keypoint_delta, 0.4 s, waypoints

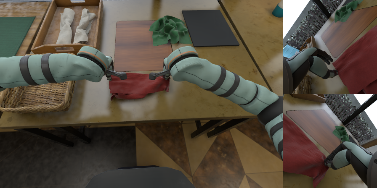R 102 448 332, 0 100 -1, 2 1 100, 0, tips 9 31 104, 16 34 102, 3 41 105. L -116 444 333, 0 100 3, 5 3 -100, 29, tips 12 -19 104, 18 -60 105, 3 -60 105. Base. Head -3 46. Camera 483, 1 88 48, 100 -1 0

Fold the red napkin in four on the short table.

R500500500t505514495i501497498m501496498 L503503499500500495499500504t500500500i500500500m500500500 B500500500
